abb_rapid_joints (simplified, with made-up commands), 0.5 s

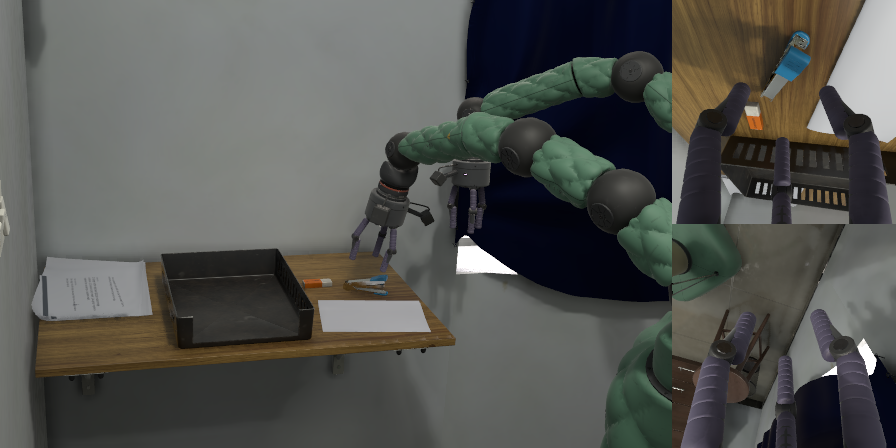R joints 5 28 19 69 -17 67 88, 598 -260 972, -5 8 -100, 99 9 -5, 54. L joints -21 60 9 49 -30 61 106, 721 -39 931, 23 5 -97, -93 31 -21, 66. Torso joints 181. Camera -119 1610 1591, 47 -83 -30, -86 -50 4
T_ROB_R: MoveAbsJ [4.6,28.0,18.6,68.9,-17.3,67.1,88.0], v10, fine, tool0;
T_ROB_R: g_MoveTo 53.6;
T_ROB_L: MoveAbsJ [-21.2,60.4,8.8,48.6,-30.1,60.5,105.5], v10, fine, tool0;
T_ROB_L: g_MoveTo 66.0;
Set_torso [180.8];

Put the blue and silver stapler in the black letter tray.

T_ROB_L: MoveAbsJ [-19.5,66.2,8.5,44.3,-31.1,59.2,107.7], v80, fine, tool0;
